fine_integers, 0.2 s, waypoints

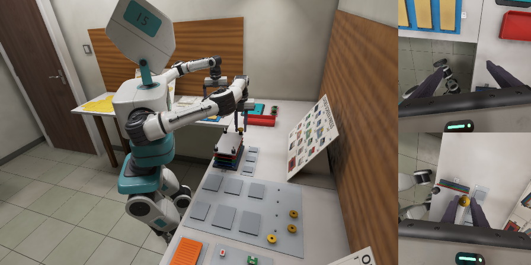R 492 52 930, 0 0 -100, 95 -30 0, 33. L 410 309 979, 0 0 -100, 97 -22 0, 122. Base. Camera 226 -939 1516, 4 86 -50, 99 -10 -9
49213,5212,93001,-25324,-18568,4,3276,41044,30935,97947,24556,19570,-2,12172,0,0,0

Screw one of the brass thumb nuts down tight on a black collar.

49706,5991,93001,-25323,-18592,3,4376,41031,30948,97959,24554,19570,-1,12172,-2,3,0
